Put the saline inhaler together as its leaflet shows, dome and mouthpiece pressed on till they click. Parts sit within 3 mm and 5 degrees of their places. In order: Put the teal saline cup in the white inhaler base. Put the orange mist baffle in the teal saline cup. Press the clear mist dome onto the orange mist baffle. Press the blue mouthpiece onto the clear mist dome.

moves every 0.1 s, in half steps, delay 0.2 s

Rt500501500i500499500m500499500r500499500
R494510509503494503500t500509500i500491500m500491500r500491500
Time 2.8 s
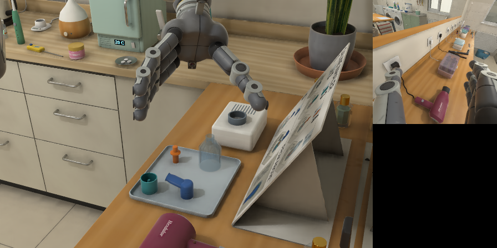C531 R502591414503539408401492493152t500408676i530590678m500590678r470590678e433575550

R484526524510484508500t500512500i500488500m500488500r500488500
R472542543517472516500t500511499i500489499m500489499r500489499
R463558558524462521500t500508499i500490499m500490499r500490499e436406547
R462566562526458521500t500507500i500489500m500489500r500489500e437414537
R463562558526460521500t500507500i500488500m500488500r500488500e449428525
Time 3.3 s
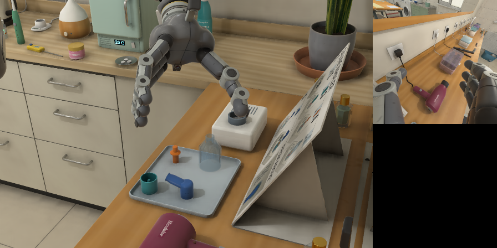C531 R497601423516551415406483472132t500421676i530576678m500576678r470576678e423562558

R467558554524462521500t500507500i500488500m500488500r500488500e462428515
R468560552523462522500t500507500i500488500m500488500r500488500e478408502
R468560552525460523500t500508499i500488500m500488500r500488500e494396487
R468560552526462521500t500508499i500488500m500488500r500488500
R468562552524462521500t500509499i500488500m500488500r500488500e509452484
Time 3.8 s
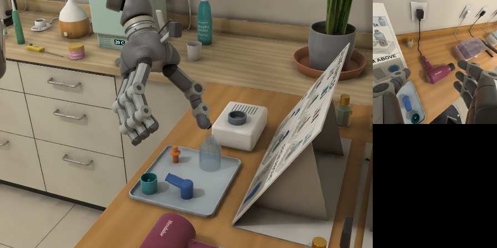C531 R488618439532572439428476435104t500430676i530558678m500558678r470558678e414540560

R469564554525460523500t500510500i500488500m500488500r500488500e519478486
R467568560527456524500t500511500i500488500m500488500r500488500
R467572560529454525500t500512500i500488500m500488500r500488500
R467576560531454525500t500511500i500495500m500495500r500495500
R471576555529456525500t500512500i500495500m500495500r500495500
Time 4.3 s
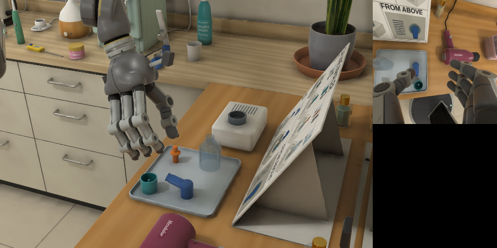C531 R478637455533590471464483408073t500444676i530540678m500540678r470540678e419532556

R475576546526462521500t500512500i500497500m500497500r500497500
R483570532519472516500t500512500
R492552514511486509500t500502500i500498500m500498500r500498500
R498532504505496504500t500510498i500493499m500493499r500493499
R498516499t500501500i500499500m500499500r500499500
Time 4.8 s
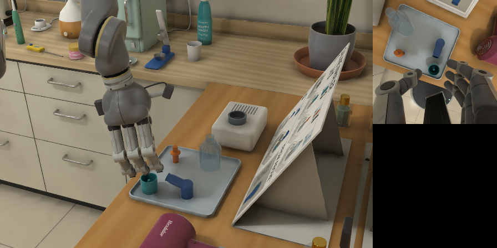C531 R473656467522597497494498400053t500459676i530535678m500535678r470535678e434534548

R498508499t500512498i500495499m500495499r500495499
Rt500501500i500503500m500503500r500503500
Rt500500501
hold
Rt500498501
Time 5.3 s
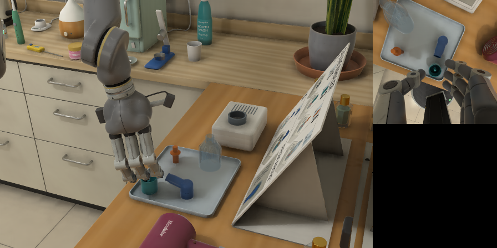C531 R473658466522598497495498400045t500464675i530533678m500533678r470533678e435536548

R501508498
R502524496
R502534496
R501532498
R500522500t500505500i500496500m500496500r500496500
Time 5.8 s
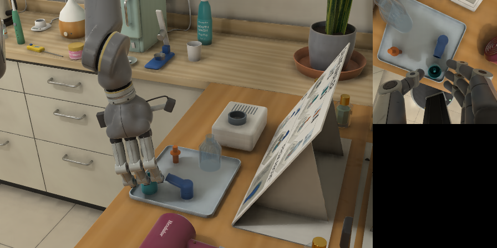C531 R473663466522598497495498400049t500463676i530535678m500535678r470535678e437540547

R500512500
R500506500t500505500
Rt500505500i500496501m500496501r500496501
Rt500501499i500500501m500500501r500500501
Rt500504499i500498500m500498500r500498500
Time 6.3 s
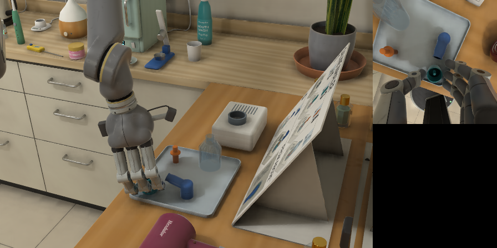C531 R473666466522598497495498400039t500468676i530531678m500531678r470531678e438544547

Rt500501500
Rt500504499i500497499m500497499r500497499
Rt500504499
R500490500
R500468500m500497500e490476503
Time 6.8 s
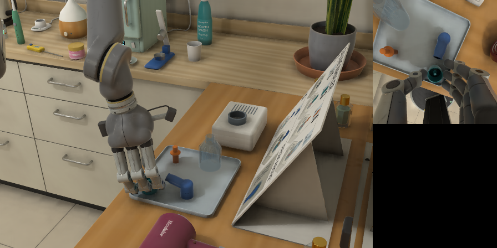C531 R473666466522598497495498400035t500471675i530528678m500529678r470528678e438544547

R508444507i500499500r500499500
R523424522
R539420537i500499500m500496499r500499500
R554432552
R565448563t500503500i500499500r500499500e453464515
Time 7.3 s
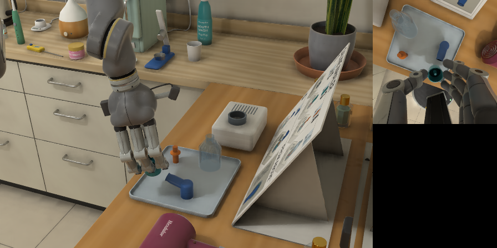C531 R478651471522598497494499400034t500472675i530527677m500529678r470527677e431528548

R573462571
R575474571
R577484572m500496499
R577490572501498498500
R576496574t500501500m500497499e497528514
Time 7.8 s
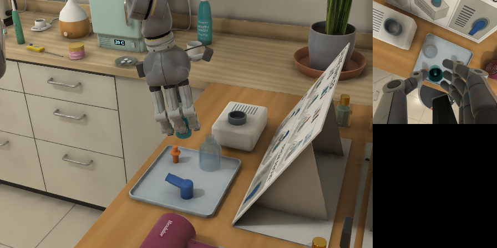C531 R497641489521598497494498400034t500472675i530526677m500529678r470526677e422524552

R576502574e504538512
R576506574i500501500r500501500e510538508
R573512571t500501500m500498500e516536502
R567516564t500501500e519540501
R554518552t500501500
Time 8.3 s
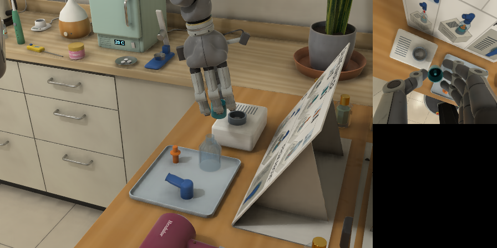C531 R518642509522598497495498400034t500471676i530526677m500529678r470526677e424533554

R534516533t500501500
R515514517t500501500
R505510504
R502506501t500501500
hold
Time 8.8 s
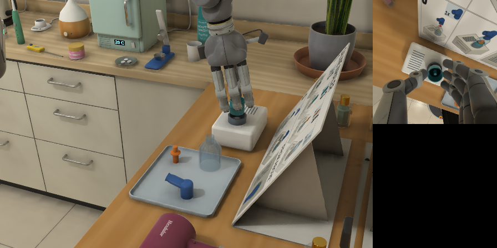C531 R526646518522598497495498400035t500471676i530527677m500529678r470527677e427540554

hold
hold
R502504501501500503500
R502512501
R501518498501500503500
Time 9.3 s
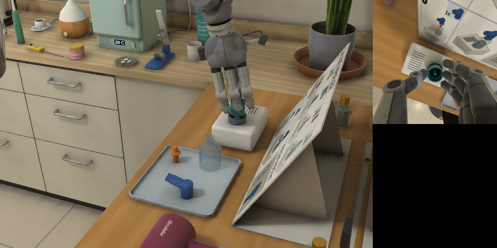C531 R526647518521598498495499400035t500471676i530527677m500529678r470527677e428540554

R500520500
R500520500
R500516500
R500508500
hold
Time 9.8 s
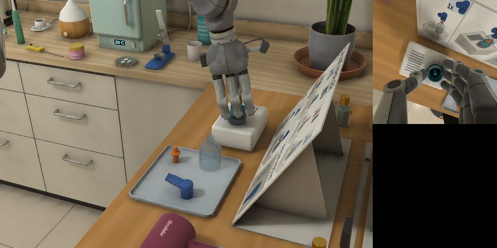C531 R527652518520598498495499400035t500471676i530527677m500529678r470527677e429543553

hold
Rt500501500m500499500
Rt500501500
Rt500499500i500501500m500501500r500501500
Rt500497500i500503500m500502500r500503500
Rt500496500i500504500m500504500r500504500
Rt500495500i500505500m500505500r500505500
Rt500495499m500503499
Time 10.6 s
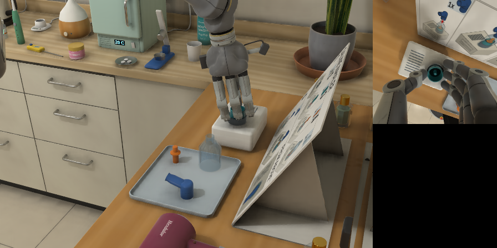C531 R527652518520598498495499400038t500469676i530528677m500530679r470528677e429543553

hold
Rt500498500i500502501
Rr500501500
hold
hold
R493480495498498499500
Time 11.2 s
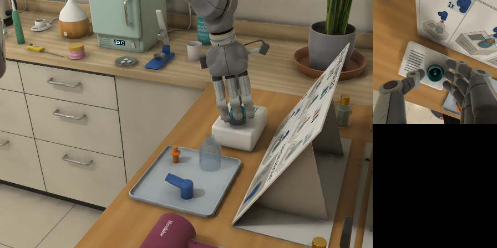C531 R527652518520598498495499400047t500464676i530534678m500534678r470533678e429543553

R483460489499496497500t500505500i500495500m500496501r500497501
R455464473500492496500t500512500i500489500m500489501r500490501e468458509
R427482455498488495500t500504499i500498499m500499500r500499500e458458513
R413498448498486495500t500503500i500497500m500497500r500497500e459462511
R410510446498486495500t500501500i500499500m500498500r500499500e467466506
R410520444498486495500t500504499i500496499m500495499r500496499e474480507
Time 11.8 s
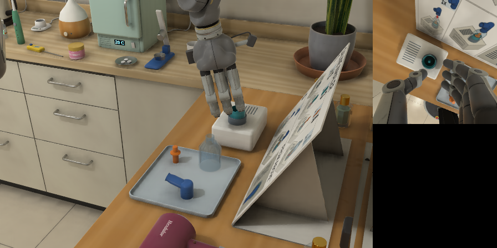C531 R515645511524597499503498400034t500471676i530527678m500528678r470528678e421532555

R413524448498486495500t500503500i500497500m500496500r500497500e480494507
R419530450498486495500i500499500r500499500e485510511
R429532456498488495500t500504500i500498500m500498500r500498500
R452528470499492497500t500501500i500499500m500499500r500499500
R474518483501496498500t500503499i500498499m500497499r500498499
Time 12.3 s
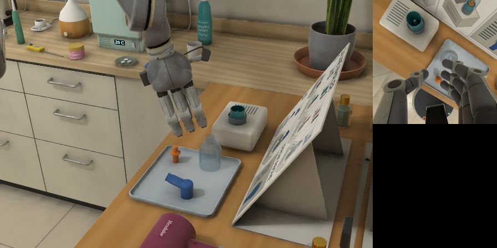C531 R491651497530595501516496401028t500473676i530525678m500525678r470526678e415532558

R489512491500498500500t500501500i500498500m500499500r500498500
R494508498t500502500i500499500m500498500r500499500
R498504499t500504499i500498500m500498499r500498500
Rt500500501i500499500m500499500r500499500
Rm500501500
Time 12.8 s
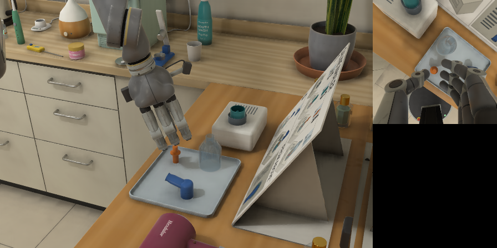C531 R486656493532595502519495402023t500476675i530523678m500522678r470524678e416535558

Rt500498501
R502502501m500501500
R504518502
R504532502500498500500
R502532501
R502524501t500505500i500497500m500496500r500497500
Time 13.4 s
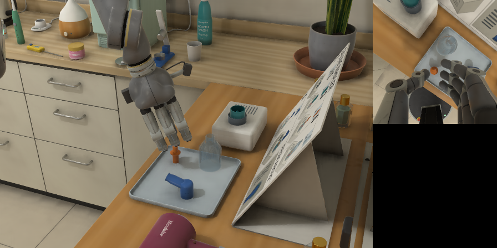C531 R486658493531595502519496402024t500476676i530522678m500523678r470523678e417539559

R500514500i500496500r500496500
R500508500t500505500i500496500m500496500r500496500
Rt500505500i500496500m500496500r500496500
Ri500496500m500496500r500496500
Rt500501499i500501500m500501500r500501500
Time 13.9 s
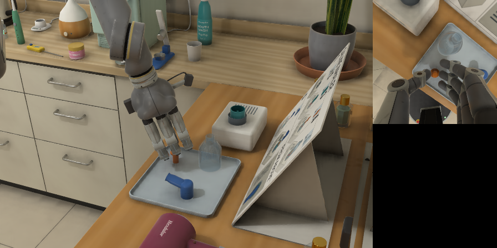C531 R487663494531595502520496402015t500480676i530519678m500519678r470519678e418542559

Rt500504499i500499500m500499500r500499500
R500496500t500506497i500498499m500497499r500498499
R502480501t500508497i500496499m500495499r500496499
R509460506
R529446518t500505499
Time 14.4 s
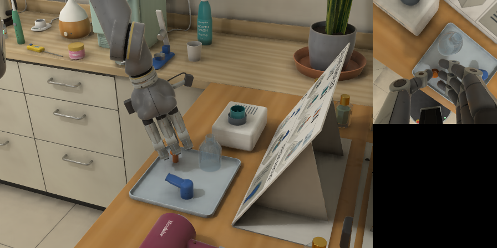C531 R487662493531595502520495402010t500484675i530516677m500518678r470516677e418540559

R550438531m500494498
R562438538i500499500m500493498r500499500e491452490
R567442542e495466491
R572448546i500499500r500499500e499476493
R576454546r500499500
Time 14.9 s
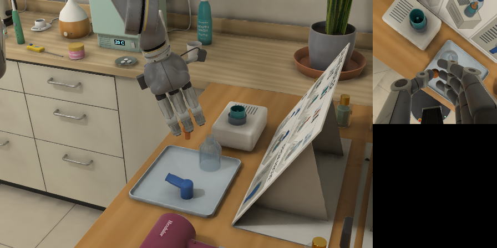C531 R498647501531595502520496402009t500486675i530513677m500518679r470514677e416527556

R578462547
R577468549t500503499
R571482544501500498500m500494498
R560496537t500502499i500501500m500495498r500501500e522530500
R538510524e516530502
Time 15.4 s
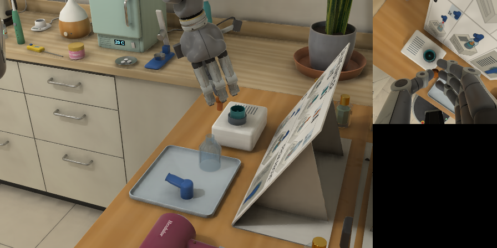C531 R519636514531595502520495402009t500486675i530513677m500518679r470513677e420527554

R517516511t500501500
R506514502t500502499m500494498
R500508500t500504499i500499500r500499500
Rt500505498m500494498
hold
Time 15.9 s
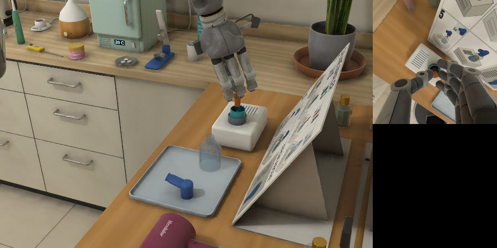C531 R526639518532595502520495402009t500485675i530513677m500517678r470514677e423532554

hold
R500506500494500500500t500503499m500495498r500501500
R499514502487500499500i500501500
R499522502490500498500t500502500m500495499
R500528500
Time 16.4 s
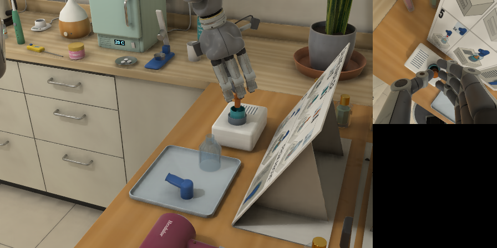C531 R526640518532595499520493402009t500485675i530512677m500518678r470513677e421534556

R501528498498500499500t500503499
R502524501
R499514502t500502499i500500501r500500501
Ri500501501m500496499r500501501
R499500497t500501500
